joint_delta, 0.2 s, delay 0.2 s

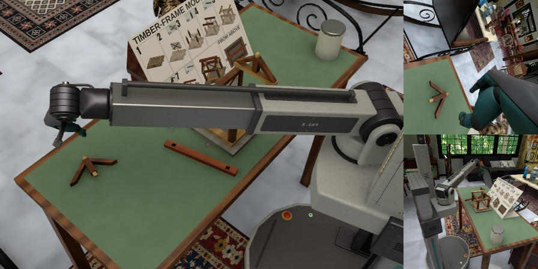R joints -34 100 321 -30 -86 22, 771 361 231, -16 -37 -92, 99 1 -17, 28, tips 15 15 122, 15 80 123, 6 36 87, -8 32 78, -18 32 70. Torso joints 697. Base. Camera 113 916 1188, 27 -57 -78, -90 -43 0

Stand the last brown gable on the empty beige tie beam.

R524487471600586342501t500500500i500500500m500500500r500500499l500500500 B500500500
